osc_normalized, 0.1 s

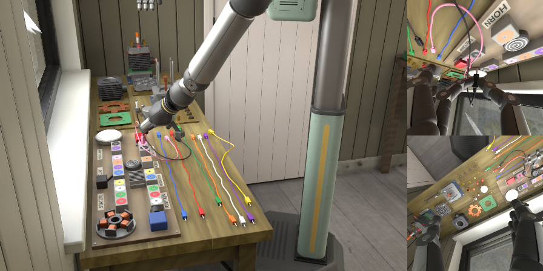R 546 39 454, 0 0 -100, 0 100 0, 126, tips 0 -75 145, 23 74 147, 0 74 147, -23 74 147. L 451 403 118, 63 -35 -69, 47 88 -2, 5, tips 0 13 144, 23 -78 145, 0 -9 146, -23 -80 144. Base. Camera -33 1587 686, 22 -88 -43, -97 -24 -1

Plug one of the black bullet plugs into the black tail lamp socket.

[0.000, 0.000, 0.000, 0.000, 0.000, 0.000, -1.00, 0.000, 0.000, 0.000, 0.000, 0.000, 0.000, 0.000, 0.000, 0.000, 0.000, 0.000, 0.000, 0.023, -0.018, -0.059, -0.009, -0.011, 0.012, 1.00, 0.000, 0.000, 0.000, 0.000, 0.000, 0.000, 0.000, 0.000, 0.000, 0.000, 0.000, 0.000, 0.000, 0.000, 0.000]
